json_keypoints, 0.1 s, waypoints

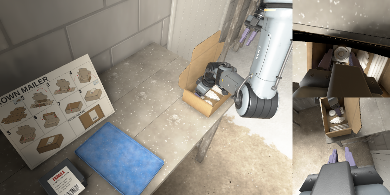R 210 -214 988, 1 55 -83, 100 -3 0, 26. L 232 105 800, 21 -1 -98, -2 -100 0, 55. Base. Camera -90 857 1630, 45 -50 -74, -72 -69 3
{"right": {"points": [208.8, -280.3, 1087.9, 187.4, -213.7, 987.8, 233.2, -214.9, 987.7]}, "left": {"points": [207.6, 105.7, 917.8, 231.6, 67.2, 800.5, 233.4, 142.3, 800.3]}, "base": [0.0, 0.0, 0.000]}

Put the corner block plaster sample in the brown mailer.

{"right": {"points": [209.1, -280.6, 1087.9, 188.0, -214.1, 987.5, 234.4, -215.6, 987.5]}, "left": {"points": [208.1, 105.3, 917.4, 232.0, 62.4, 800.2, 233.9, 146.5, 800.0]}, "base": [0.0, -0.2, 0.000]}
